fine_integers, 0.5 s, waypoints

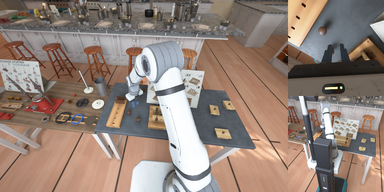R 530 264 916, 0 0 -100, 69 -72 0, 20. Base. Camera 4 157 1563, 69 6 -72, 8 -100 0
53040,26354,91632,29144,11641,-62,2016,0,0,0

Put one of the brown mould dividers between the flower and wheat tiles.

58919,37379,91478,24442,19738,53,2016,-21,1,-1
